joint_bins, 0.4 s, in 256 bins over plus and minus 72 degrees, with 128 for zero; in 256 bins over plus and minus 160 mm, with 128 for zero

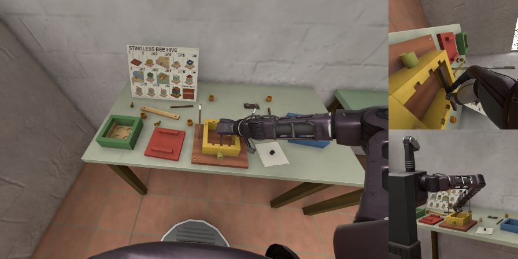R joints 90 42 -128 102 16 -10 23, 530 -85 112, 58 -1 -81, 2 100 0, 0, tips 13 32 105, 13 49 106, 6 37 57, -8 35 50, -18 34 46. Torso joints 750. Base. Camera 126 4 643, 60 5 -80, 8 -100 0

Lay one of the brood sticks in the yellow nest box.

127 126 128 124 128 130 128 0 127 126 129 128 129 129 127 128 127 128 128 128 128 128 127 128 128 128 128
